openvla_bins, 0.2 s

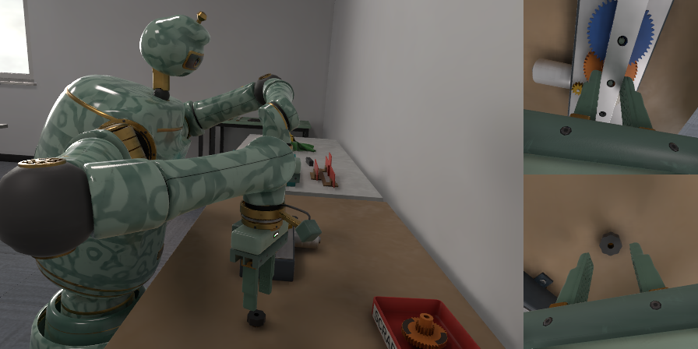R -6 191 601, -5 97 23, -44 18 -88, 44. L 24 80 851, -6 97 23, -100 -7 6, 24. Base. Camera 383, 5 -97 -23

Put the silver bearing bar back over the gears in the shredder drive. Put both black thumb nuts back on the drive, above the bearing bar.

128 128 128 128 128 128 103 128 128 128 128 128 127 0 128 128 128
